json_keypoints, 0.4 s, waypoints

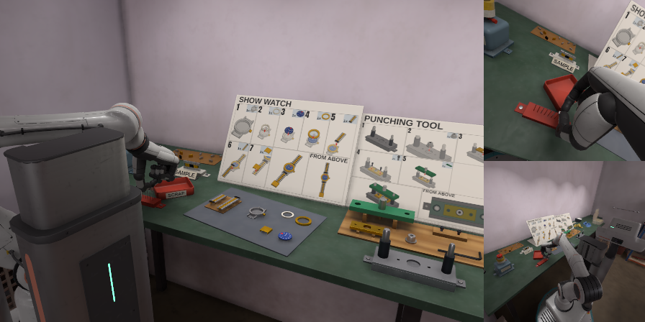R 28 -340 55, 17 0 -99, 5 -100 1, 0, tips 24 55 155, 26 77 157, 9 64 89, -15 61 79, -31 59 72. Base. Camera -793 345 539, 54 -77 -35, -82 -57 0
{"arm": {"points": [7.9, -339.9, 173.2, 27.6, -329.8, 54.8, 28.7, -349.8, 54.9], "thumb": [24.2, 55.0, 154.7], "index": [26.2, 76.7, 156.8], "middle": [9.4, 64.5, 88.7], "ring": [-14.6, 60.9, 79.3], "little": [-31.2, 59.2, 72.0]}, "base": [0.0, 0.0, 0.000]}

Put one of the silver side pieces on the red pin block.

{"arm": {"points": [7.9, -340.8, 163.6, 27.7, -330.6, 45.3, 28.8, -350.7, 45.4], "thumb": [25.1, 60.6, 152.1], "index": [27.2, 71.2, 153.8], "ring": [-15.0, 61.4, 79.0], "little": [-30.2, 58.5, 72.8]}}
